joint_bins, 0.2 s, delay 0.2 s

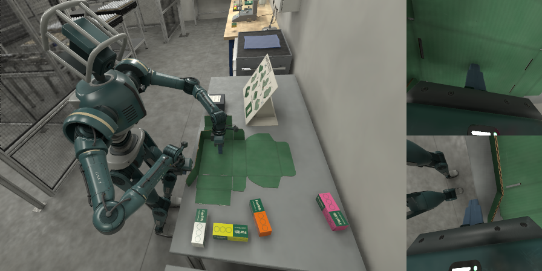R joints 53 57 -75 127 70 -75 -22, 330 -153 926, 0 26 -97, 100 -2 0, 0. L joints 67 15 -83 74 74 -76 57, 497 8 895, 0 -17 -98, -2 -98 17, 0. Torso joints 477. Base. Camera 571 -685 1701, -16 70 -69, 99 11 -11

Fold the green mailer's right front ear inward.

133 128 132 105 141 127 102 0 128 128 128 128 128 128 128 0 128 128 128 128
